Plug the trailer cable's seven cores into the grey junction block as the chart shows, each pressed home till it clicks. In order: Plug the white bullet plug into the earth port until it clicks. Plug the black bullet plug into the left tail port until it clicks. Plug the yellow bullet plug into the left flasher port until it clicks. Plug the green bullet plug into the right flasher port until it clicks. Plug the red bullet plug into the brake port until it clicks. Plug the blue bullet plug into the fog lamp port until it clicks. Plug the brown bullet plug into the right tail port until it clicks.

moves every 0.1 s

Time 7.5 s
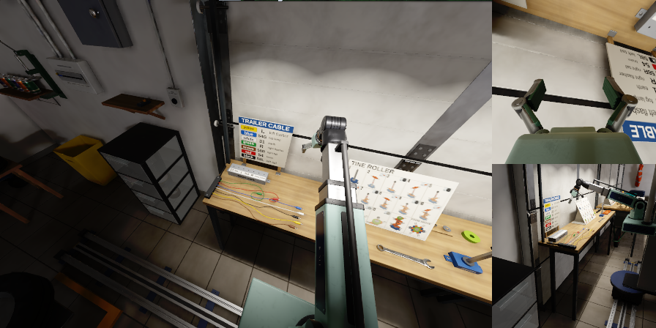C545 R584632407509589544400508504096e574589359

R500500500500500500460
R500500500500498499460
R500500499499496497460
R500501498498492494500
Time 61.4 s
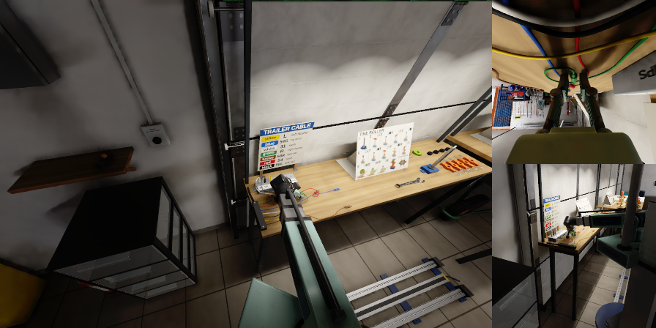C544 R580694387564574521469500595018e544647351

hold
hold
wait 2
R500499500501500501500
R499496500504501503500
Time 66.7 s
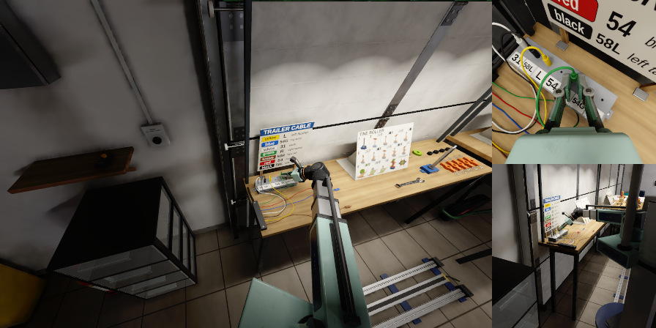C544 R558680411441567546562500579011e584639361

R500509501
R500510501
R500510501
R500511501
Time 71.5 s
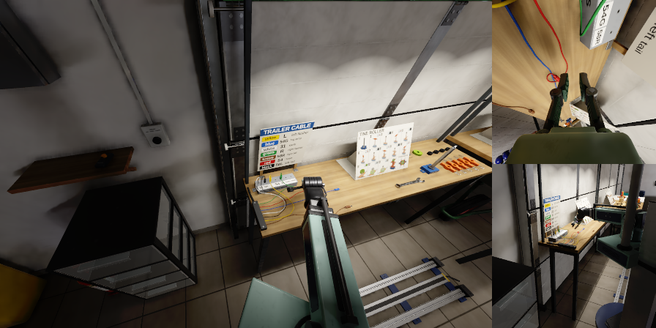C544 R586677390527578557473449582019e567631333

R515512488489494477500
R514512489488494478500
R513512492487494479500
R512512495486495479500
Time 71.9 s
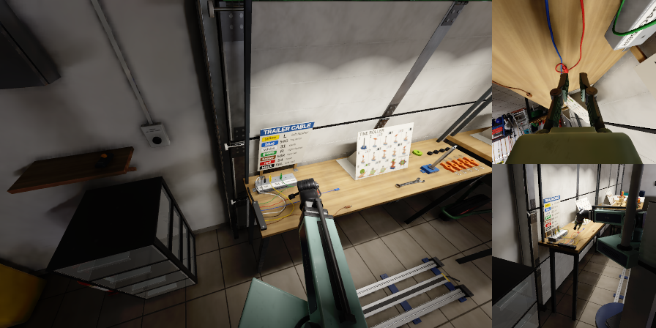C544 R591681386543576549457469585019e564634333

R510511498485495480500
R509510500485496482500
R506507502486496485500
R504505502489497489500
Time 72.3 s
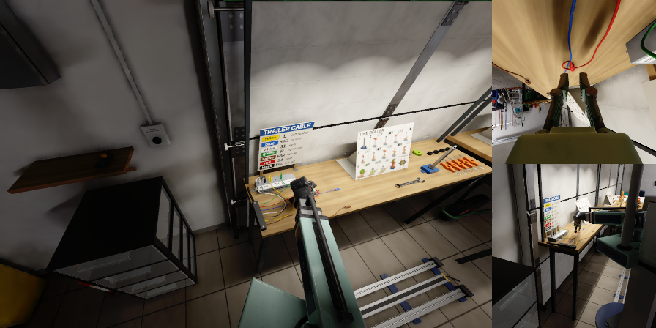C544 R594684386555574539449492586019e560638339

R503503501492498492500
R501502500495499496500
hold
hold
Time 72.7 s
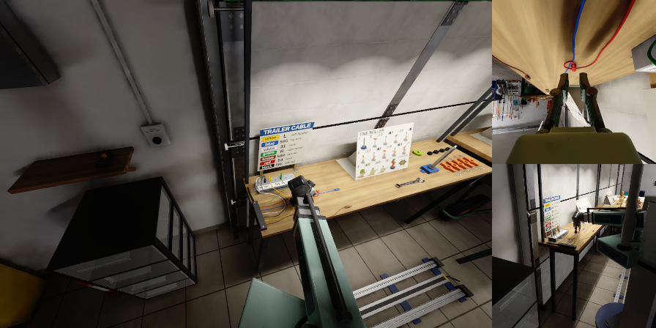C544 R594685386558573536448500585019e559639341

hold
R508502505
R515504509
R522510513
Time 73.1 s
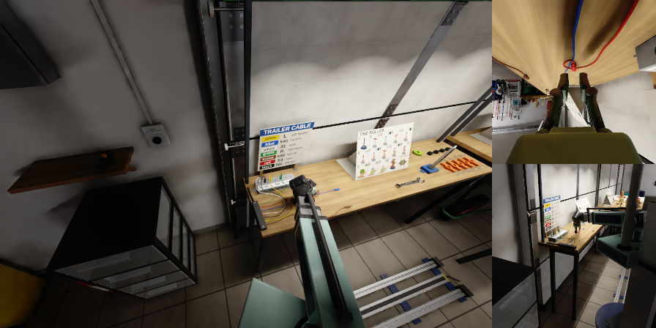C544 R597686388558573536448500585019e560640343

R524514514500499499500
R521517513
R515518510
R509514506
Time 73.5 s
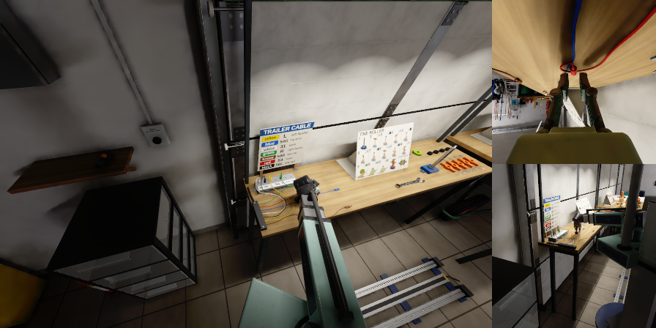C544 R603691392559573536447500585019e566644347

R505510502
R502506501
hold
hold
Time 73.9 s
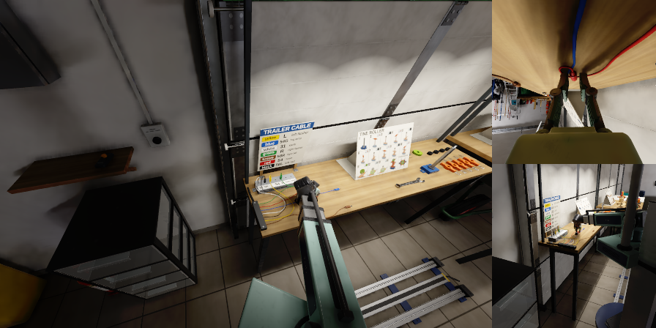C544 R604693392559572536447500585019e567647348

hold
R500500500500500500481
hold
hold
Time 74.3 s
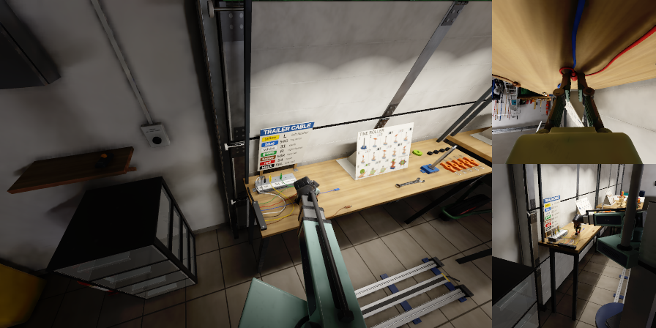C544 R604693392559572536447500585011e567647348

hold
hold
hold
R500497500501501502500
R499493500503502503500
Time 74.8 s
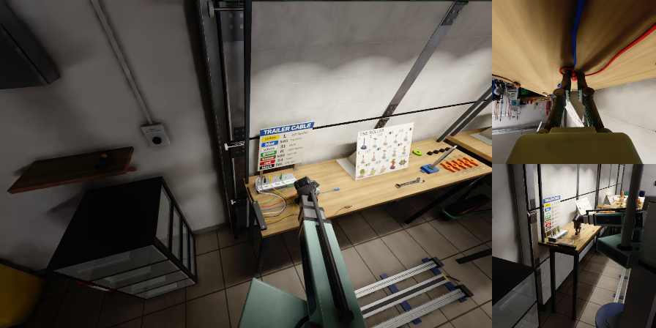C544 R604693392558573536448499585011e567646348

R497486500507504507500
R494481501510505510500
R490475503513507514500
R487472504515509516500
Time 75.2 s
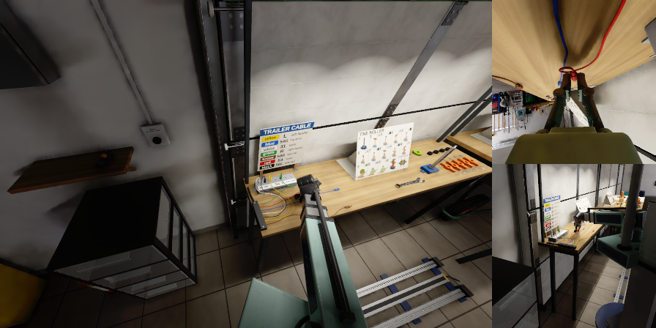C544 R602687393552575541454484587011e568641346

R483470506515510517500
R479470507515510518500
R476470508514510519500
R474471509513511520500
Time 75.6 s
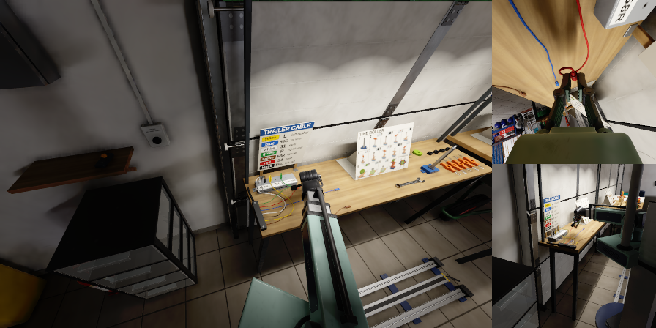C544 R595677395542577548470462587011e568632343

R473473509512511520500
R473474510512512520500
R472475510511512521500
R471477511511512521500
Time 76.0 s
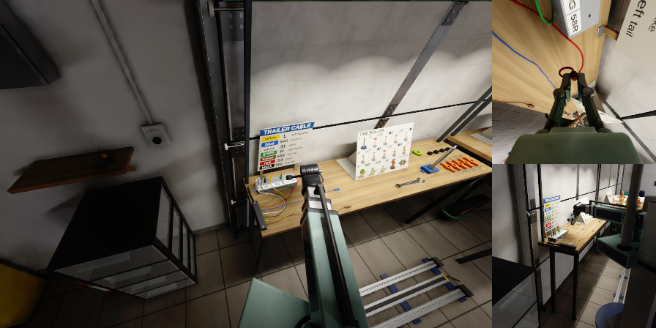C544 R586668398531579553492446584011e565624343

R470478511510511521500
R470480511509511521500
R470481511508512522500
R469483511508512522500
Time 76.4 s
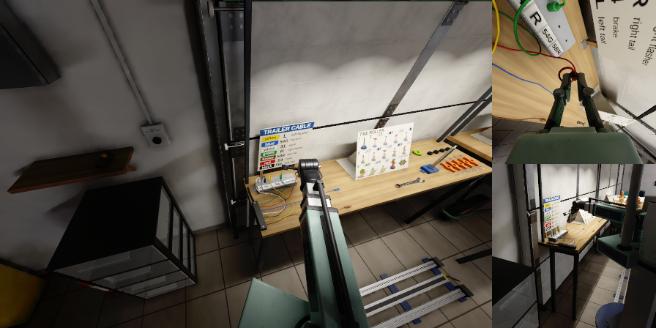C544 R576662402519579558517439577011e563618344

R468485511507512522500
R468487511507512522500
R468491510506512523500
R468495510505511523500
